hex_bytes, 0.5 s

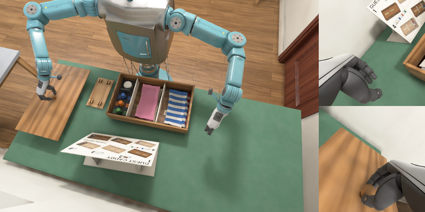R -705 954 461, -2 100 -1, -60 -2 -80, 26, tips 14 26 124, 21 66 126, 4 68 126. L 220 892 242, -2 100 -2, 45 3 89, 25, tips 15 -27 124, 21 -67 125, 4 -67 125. Base. Camera 1063, -4 93 37, 100 4 0

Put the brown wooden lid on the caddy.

7D96F576A80280D74AE3A800800800800800800800800800800800800800800800BE5800800800800800800800800800800800800
